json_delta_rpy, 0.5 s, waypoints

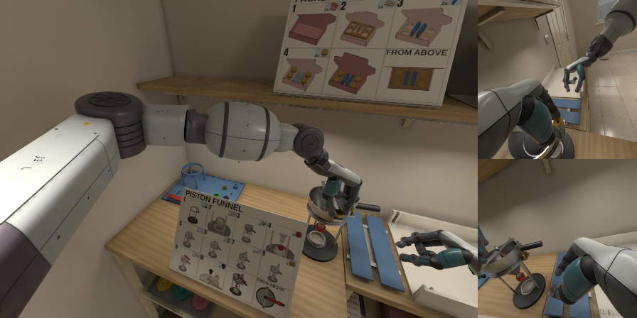R 518 -445 175, 27 71 -65, 93 -36 0, 10, tips 21 37 153, 23 80 154, 8 54 93. L 568 -249 271, -24 -9 -97, -29 96 -2, 9, tips 22 -36 153, 24 -77 155, 8 -54 81. Base. Camera 139 10 696, 85 9 -52, 10 -99 0

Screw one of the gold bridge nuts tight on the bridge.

{"right": {"position": {"x": -0.3, "y": -0.9, "z": -0.6}, "rotation": {"roll": 0.1, "pitch": 0.0, "yaw": 0.0}, "thumb": {"thumb_x": 0.1, "thumb_y": -0.2, "thumb_z": 0.0}, "index": {"index_x": -0.2, "index_y": -0.1, "index_z": -0.1}, "middle": {"middle_x": -0.1, "middle_y": 0.1, "middle_z": 0.2}}, "left": {"position": {"x": -1.1, "y": -1.9, "z": -0.3}, "rotation": {"roll": -0.6, "pitch": 0.4, "yaw": -31.9}, "grip": 0.00, "thumb": {"thumb_x": -0.1, "thumb_y": -5.4, "thumb_z": -1.2}, "index": {"index_x": 0.2, "index_y": 3.8, "index_z": -1.0}, "middle": {"middle_x": -0.1, "middle_y": 0.0, "middle_z": -0.1}}, "base": {"forward": 0.0, "left": -0.1, "turn_left": 0.0}}
